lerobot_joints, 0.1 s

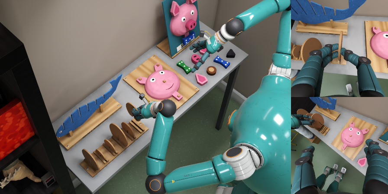R joints 15 126 37 133 -69 46 -39, 430 -154 285, 53 39 -75, 37 -90 -22, 126, tips 0 -75 146, 12 74 147, -12 74 147. L joints 77 52 -29 124 -133 98 -42, 564 137 167, 65 -13 -74, -27 -96 -6, 0, tips 0 8 144, 12 -7 146, -12 -7 146. Torso joints 400. Base. Camera 77 1021 1778, 25 -50 -83, -89 -46 0
{"right_j1.pos": 15.5, "right_j2.pos": 126.3, "right_j3.pos": 37.2, "right_j4.pos": 132.7, "right_j5.pos": -69.1, "right_j6.pos": 46.0, "right_j7.pos": -39.0, "right_grip.pos": 100, "right_thumb_x.pos": 0.0, "right_thumb_y.pos": -74.9, "right_thumb_z.pos": 145.6, "right_index_x.pos": 11.5, "right_index_y.pos": 73.6, "right_index_z.pos": 146.7, "right_middle_x.pos": -11.5, "right_middle_y.pos": 73.6, "right_middle_z.pos": 146.7, "left_j1.pos": 76.5, "left_j2.pos": 52.4, "left_j3.pos": -29.2, "left_j4.pos": 124.0, "left_j5.pos": -133.1, "left_j6.pos": 98.4, "left_j7.pos": -41.7, "left_grip.pos": 0, "left_thumb_x.pos": 0.0, "left_thumb_y.pos": 8.3, "left_thumb_z.pos": 144.2, "left_index_x.pos": 11.5, "left_index_y.pos": -7.0, "left_index_z.pos": 146.0, "left_middle_x.pos": -11.5, "left_middle_y.pos": -6.9, "left_middle_z.pos": 146.3, "t1.pos": 399.7, "forward.pos": 0.0, "left.pos": 0.0, "turn_left.pos": 0.0}

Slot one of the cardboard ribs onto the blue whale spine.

{"right_j1.pos": 15.5, "right_j2.pos": 126.3, "right_j3.pos": 37.2, "right_j4.pos": 132.7, "right_j5.pos": -69.1, "right_j6.pos": 46.0, "right_j7.pos": -39.0, "right_grip.pos": 100, "right_thumb_x.pos": 0.0, "right_thumb_y.pos": -74.9, "right_thumb_z.pos": 145.6, "right_index_x.pos": 11.5, "right_index_y.pos": 73.6, "right_index_z.pos": 146.8, "right_middle_x.pos": -11.5, "right_middle_y.pos": 73.6, "right_middle_z.pos": 146.8, "left_j1.pos": 82.1, "left_j2.pos": 52.4, "left_j3.pos": -28.4, "left_j4.pos": 114.6, "left_j5.pos": -130.2, "left_j6.pos": 96.5, "left_j7.pos": -47.4, "left_grip.pos": 0, "left_thumb_x.pos": 0.0, "left_thumb_y.pos": -21.3, "left_thumb_z.pos": 123.9, "left_index_x.pos": 11.5, "left_index_y.pos": 17.1, "left_index_z.pos": 132.3, "left_middle_x.pos": -11.5, "left_middle_y.pos": 18.1, "left_middle_z.pos": 132.3, "t1.pos": 399.7, "forward.pos": 0.0, "left.pos": 0.2, "turn_left.pos": 0.0}
